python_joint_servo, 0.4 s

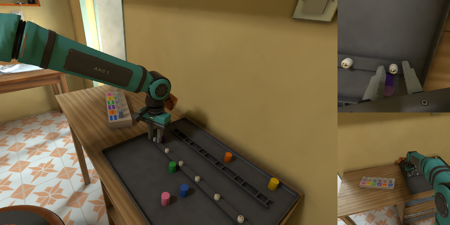R joints 13 7 109 0 64 -29, 675 -144 801, 0 0 -100, -28 96 0, 31. Camera 289 -605 1278, 60 61 -51, 73 -68 5
arm.servo_j([0.230, 0.117, 1.904, -0.001, 1.117, -0.508])
arm.gripper.move(0.031)

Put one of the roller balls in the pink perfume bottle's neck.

arm.servo_j([0.228, 0.118, 1.902, 0.000, 1.120, -0.507])
arm.gripper.move(0.009)
